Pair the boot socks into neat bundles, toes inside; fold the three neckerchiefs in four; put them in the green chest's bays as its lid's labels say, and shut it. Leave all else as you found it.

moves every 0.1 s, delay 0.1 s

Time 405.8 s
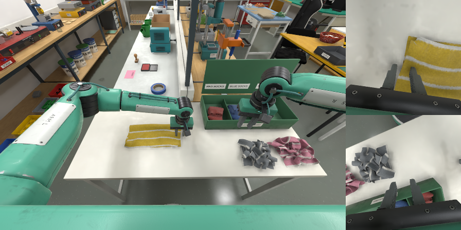C549 R572613331500600500401500517029e649548280 L507659350496600500400496499027e422576331 E500549

L499502499
L499502499
hold
L499503499
hold
L499502499
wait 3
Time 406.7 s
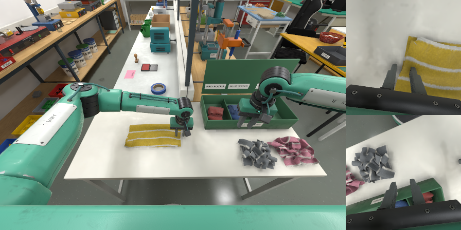C549 R572613331500600500401500517029e649548280 L507660350496600500400496499028e423576331 E500549

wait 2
L498502499500500500497
L498501499
L497501499500500499494
L497501499
L497502499500500500496
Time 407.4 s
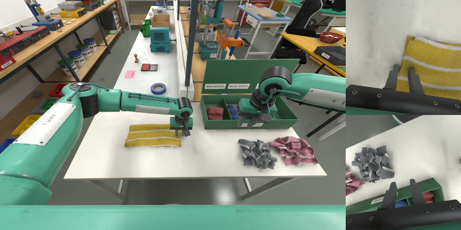C549 R572613331500600500401500517029e649548280 L507659350496600500400496499021e422576331 E500549

L496502499
L496501499500500500495
hold
L497502499500500500497
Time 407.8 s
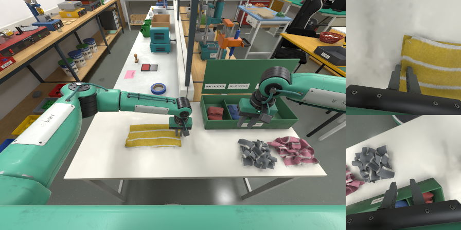C549 R572613331500600500401500517029e649548280 L506659350496600500400496499013e421576331 E500549

L496501499
L496502499500500500497
L497502499
L497502499500500500497
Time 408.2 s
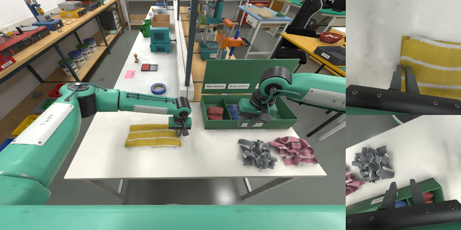C549 R572613331500600500401500517029e649548280 L505659350496600500400496500009e420576331 E500549

L496502499
L497503499
hold
L498502499
hold
